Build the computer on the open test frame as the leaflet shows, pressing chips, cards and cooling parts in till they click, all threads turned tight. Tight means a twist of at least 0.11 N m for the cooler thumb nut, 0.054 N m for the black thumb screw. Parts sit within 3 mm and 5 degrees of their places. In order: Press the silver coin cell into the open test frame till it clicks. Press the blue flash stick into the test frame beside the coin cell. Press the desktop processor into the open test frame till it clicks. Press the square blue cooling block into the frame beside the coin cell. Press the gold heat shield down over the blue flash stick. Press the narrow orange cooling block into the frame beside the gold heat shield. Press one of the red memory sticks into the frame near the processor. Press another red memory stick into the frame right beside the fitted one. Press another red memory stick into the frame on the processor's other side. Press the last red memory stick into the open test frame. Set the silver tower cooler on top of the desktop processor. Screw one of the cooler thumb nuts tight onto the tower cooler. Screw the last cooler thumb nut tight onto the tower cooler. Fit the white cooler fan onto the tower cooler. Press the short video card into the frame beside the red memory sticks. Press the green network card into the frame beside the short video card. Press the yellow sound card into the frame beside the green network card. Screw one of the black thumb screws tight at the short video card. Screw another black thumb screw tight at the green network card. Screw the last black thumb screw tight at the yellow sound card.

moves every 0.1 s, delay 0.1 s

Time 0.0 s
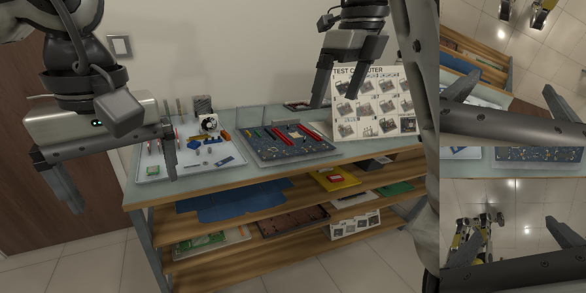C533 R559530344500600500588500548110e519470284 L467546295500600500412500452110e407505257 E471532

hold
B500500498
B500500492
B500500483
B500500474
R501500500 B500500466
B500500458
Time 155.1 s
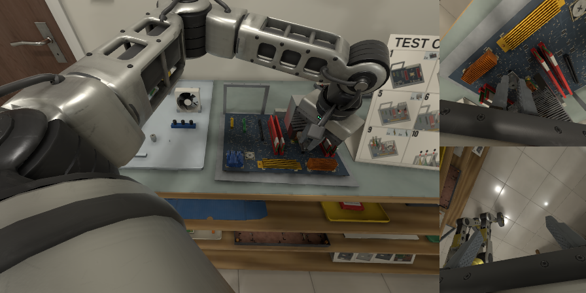C545 R627525200500600500569500428110e559465224 L554578333503597525451479585016e484516341 E546545

L500501500502556516510
L500501501502535511506e503494498
L500501501502513505500
hold
L500500499
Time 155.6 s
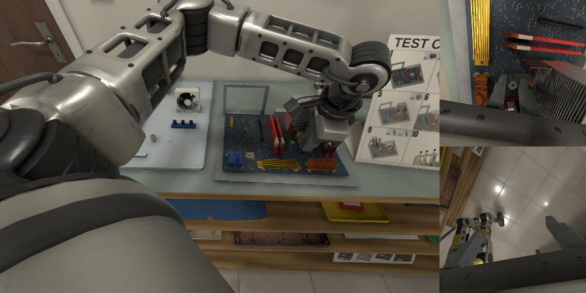C545 R627526200500600500569500428110e559465224 L554579333501597526516474595022e485514340 E546545

L500500500500500500500
L500500500
hold
hold
L500500500500476493500
L500500500499452487500
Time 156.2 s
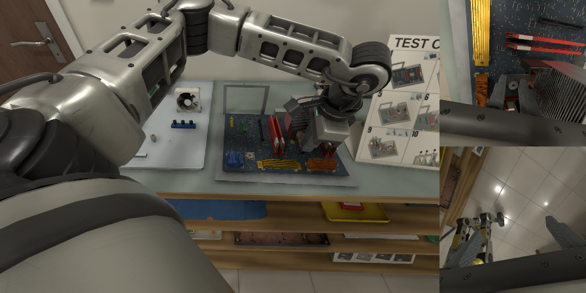C545 R627526200500600500569500428110e559465224 L554579333501597526516474595022e485514340 E546545

L500500500499442484500
L500500500499441484500
L500500500499440484500
L500500500499440484500
L500500500499440484500
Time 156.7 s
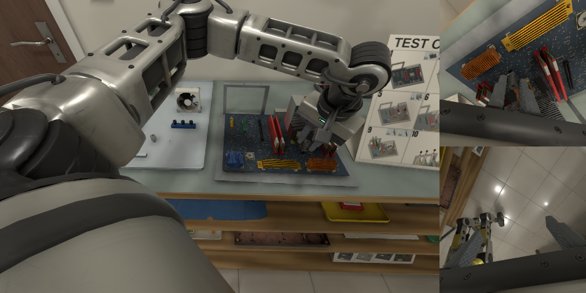C545 R627526200500600500569500428110e559465224 L554579333502597526424484563022e485516341 E546545

L500500500499441484500e500500500
L500500500499441484500
L500500500499441484500
L500501500499440484500
L500500500499440484500
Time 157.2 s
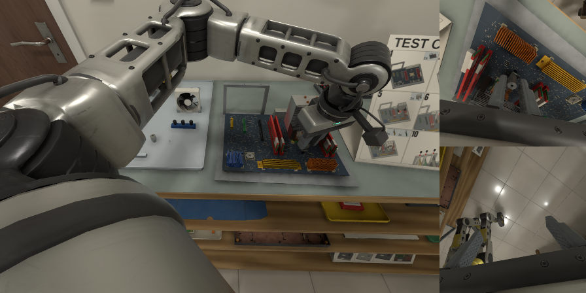C545 R627526200500600500569500428110e559465224 L554579333502597526408512462022e485517341 E546545

L500500500499441485500
L500500500499441485500e500500500
L500500500500440484500
L500500500500440484500
L500500500499441484500
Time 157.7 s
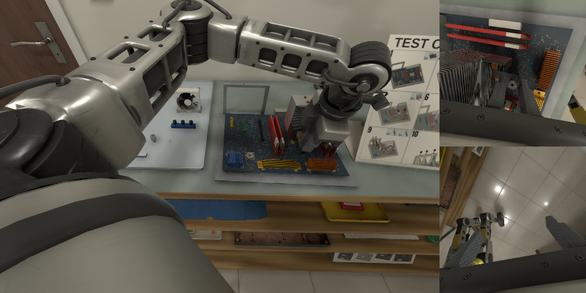C545 R627526200500600500569500428110e559465224 L554579333501597526497526403022e485519341 E546545

L500500500499441484500
L500500500499441484500
L500500500499440484500
L500500500499440484500e500500500
L500500500500441484500
